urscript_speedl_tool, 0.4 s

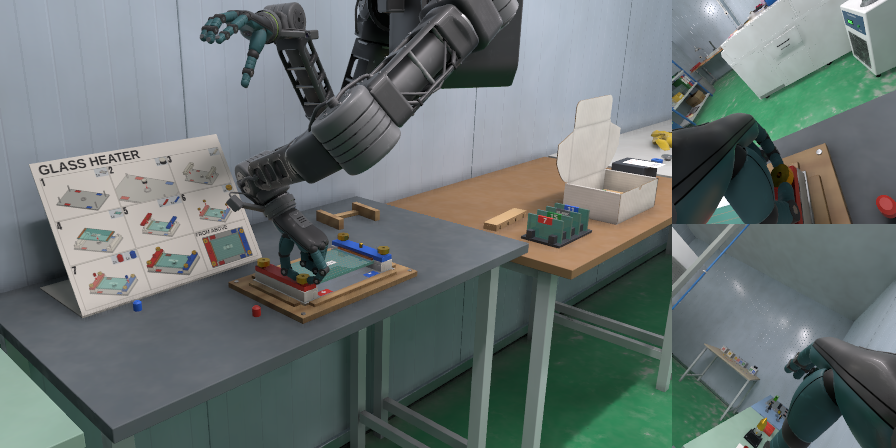R -189 96 1246, -32 70 -63, -30 -71 -63, 96, tips 15 -12 123, 21 106 124, 4 106 125, -13 107 122. L -62 498 1157, 0 100 -1, -86 0 51, 9, tips 17 -30 106, 18 -63 108, 7 -45 63, -11 -43 56. Base. Camera 546, 0 31 95, 100 0 0

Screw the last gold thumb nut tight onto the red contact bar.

speedl(in_tool([0.000, 0.000, 0.000, 0.00, 0.00, 0.00]), a=5) # right
rq_move(0) # right
set_thumb([0.000, 0.000, 0.000]) # right
set_index([0.000, 0.000, 0.000]) # right
set_middle([0.000, 0.000, 0.000]) # right
set_ring([0.000, 0.000, 0.000]) # right
speedl(in_tool([0.000, 0.005, 0.000, 0.00, 0.01, -1.86]), a=5) # left
rq_move(218) # left
set_thumb([-0.001, 0.030, 0.010]) # left
set_index([-0.005, -0.027, 0.010]) # left
set_middle([0.000, 0.000, 0.000]) # left
set_ring([0.000, 0.000, 0.000]) # left
set_base([0.000, 0.000, 0.000])
